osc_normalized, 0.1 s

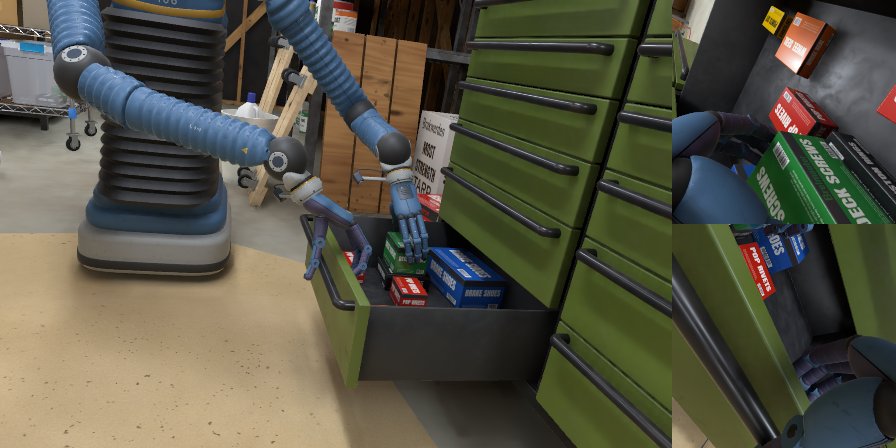R 796 395 293, 41 1 -91, 0 100 1, 68, tips 15 -1 145, 22 81 143, 6 82 143, -10 82 138. L 570 627 274, -11 29 -95, -99 1 12, 116, tips 16 32 135, 23 -115 141, 6 -114 140, -10 -115 136. Camera 1689 177 692, -92 22 -31, 19 97 13

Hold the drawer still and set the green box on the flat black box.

[0.001, -0.003, 0.007, 0.000, 0.000, 0.000, -0.19, 0.000, -0.003, -0.006, 0.000, 0.000, 0.000, 0.000, 0.000, 0.000, 0.000, 0.000, 0.000, 0.002, -0.008, 0.045, 0.000, 0.000, 0.000, -1.00, 0.000, 0.000, 0.000, 0.000, 0.000, 0.000, 0.000, 0.000, 0.000, 0.000, 0.000, 0.000]
